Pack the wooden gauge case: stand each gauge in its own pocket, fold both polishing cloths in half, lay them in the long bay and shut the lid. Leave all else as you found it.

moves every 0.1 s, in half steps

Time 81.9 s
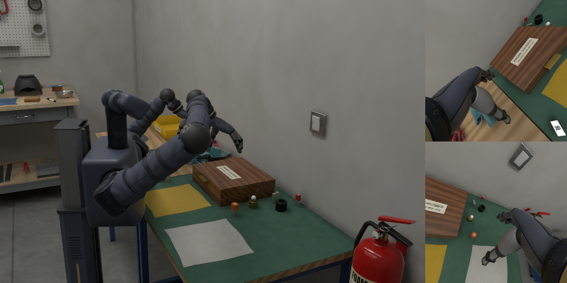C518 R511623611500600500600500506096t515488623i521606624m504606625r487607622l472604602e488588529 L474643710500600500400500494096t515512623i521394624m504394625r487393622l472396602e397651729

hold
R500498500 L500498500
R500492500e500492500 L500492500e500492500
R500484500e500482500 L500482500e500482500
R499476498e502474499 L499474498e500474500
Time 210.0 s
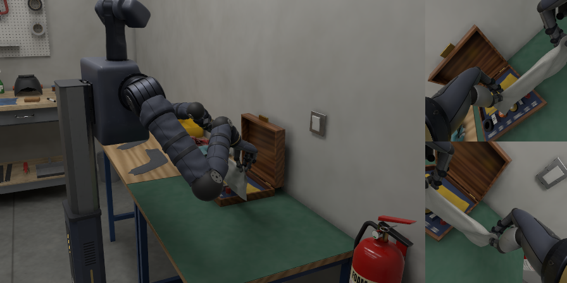C518 R532642612507600504584492553001t515532624i523548625m506547624r490541559l478540554e498620520 L512642655507600502404507472000t515464626i524451625m507449626r490458559l478459553e432609708

R489504597505500493500 L488504598503500495500e432474556
R488506598505500493500 L488506598502498493500e431474552
R488506598505500493500 L486506600502498493500e429474546
R486506597505498493500 L485508598502498493500e428476539
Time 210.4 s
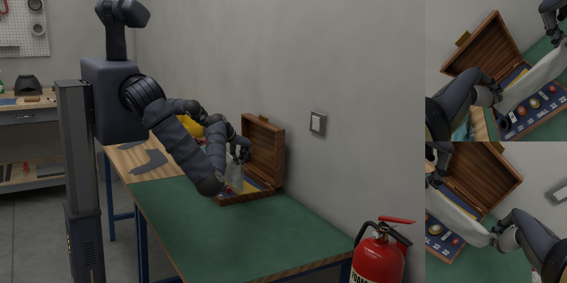C518 R530643631510599506584488553001t515532624i523548625m506547624r490541559l478540554e499627541 L510643674511599503405512471000t515464626i524451625m507449626r490458559l478459553e417603719

R487506594505498493500 L485506595502498493500e433474532
R489504579 L488506577502500493500e446478523
R492502555505500496500 L492502555
R495502528503500497500 L497502530500500497500
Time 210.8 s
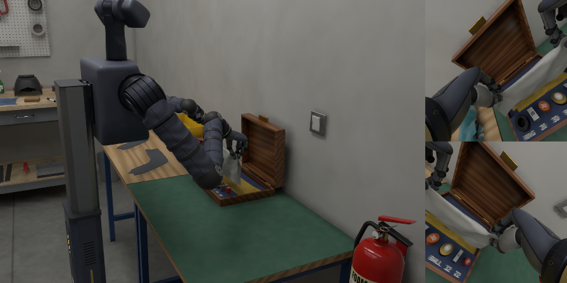C518 R528644649514599508583484554001t515532624i523548625m506547624r490541559l478540554e498629556 L507644692516599505406517471000t515464626i524451625m507449626r490458559l478459553e406598725

R499500508
hold
hold
hold
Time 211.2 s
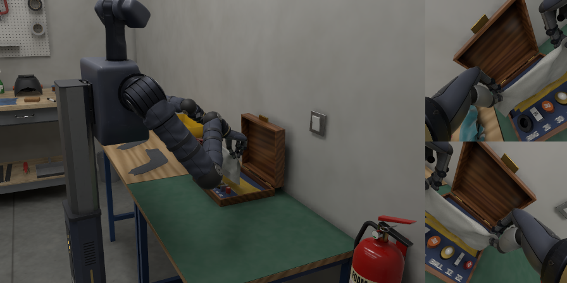C518 R527644652515598509583482554001t515532624i523548625m506547624r490541559l478540554e498629558 L507644695517598505406517471000t515464626i524451625m507449626r490458559l478459553e405598725

L498500501
hold
hold
hold
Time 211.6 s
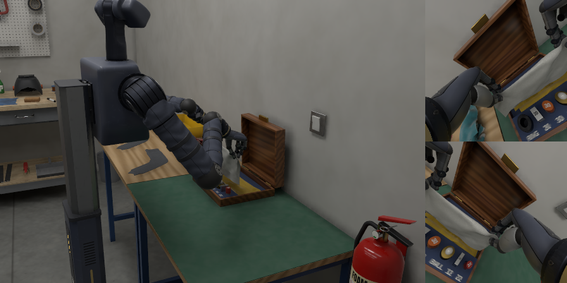C518 R527644652515598509583482554001t515532624i523548625m506547624r490541559l478540554e498629557 L507644695517598505406517471000t515464626i524451625m507449626r490458559l478459553e405598725

hold
hold
hold
R500514500 L500512500
R497528500 L497528500
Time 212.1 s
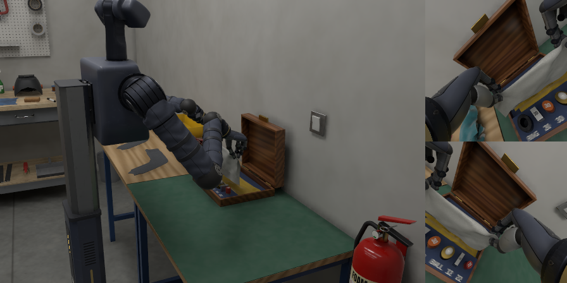C518 R527645652515598509583482554001t515532624i523548625m506547624r490541559l478540554e497629557 L507645695517598505406517471000t515464626i524451625m507449626r490458559l478459553e405599725

R497540500e492506488 L496540498
R498544501 L498542501
R507540505 L508540506
R519532510 L522534510
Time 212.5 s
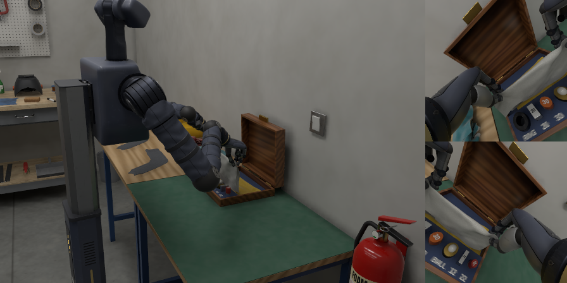C518 R527654652515598509583482554001t515532624i523548625m506547624r490541559l478540554e495630556 L507654695517599505406517471000t515464626i524451625m507449626r490458559l478459553e404602723

R530528513 L529528512
R533526514 L530526513
R522528507 L522528507
R510530499 L510530499
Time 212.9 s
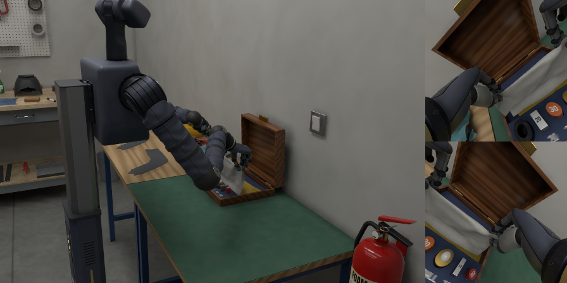C518 R534660655515598509583483554001t515532624i523548625m506547624r490541559l478540554e496630557 L513660698516599504406517471000t515464626i524451625m507449626r490458559l478459553e408605721

R500530494 L500530494
R499524493 L499524493
R499514496 L499514496
R499506498
